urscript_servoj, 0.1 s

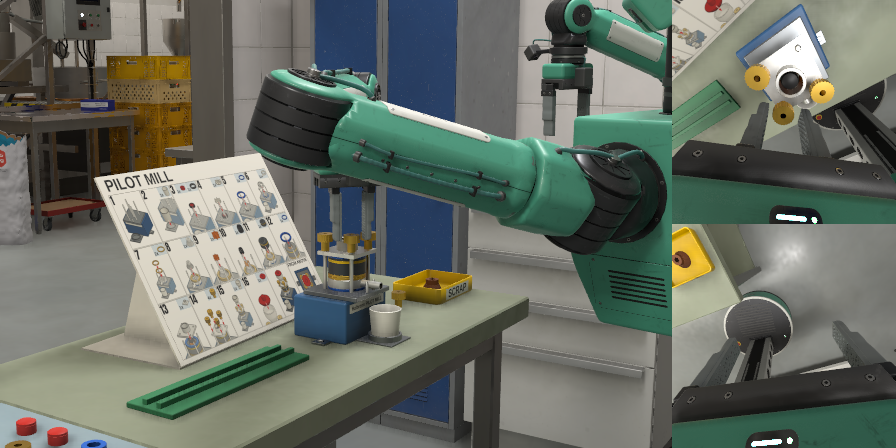R joints 123 60 -86 118 122 -110 65, 417 -284 304, -1 -1 -100, 0 -100 1, 110. L joints 124 62 -109 124 110 -90 27, 451 282 171, 0 -1 -100, -54 -84 1, 36. Torso joints 577. Camera -549 1366 440, 68 -71 -17, -72 -69 0
servoj([2.1525, 1.0459, -1.5009, 2.0619, 2.1255, -1.9247, 1.1261]) # right
rq_move(0) # right
servoj([2.1725, 1.0758, -1.9083, 2.1600, 1.9142, -1.5761, 0.4699]) # left
rq_move(173) # left
set_torso([0.577])

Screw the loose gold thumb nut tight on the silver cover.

servoj([2.1514, 1.0464, -1.5014, 2.0629, 2.1245, -1.9236, 1.1262]) # right
servoj([2.2056, 1.0671, -1.9482, 2.1589, 1.9204, -1.5609, 0.9715]) # left
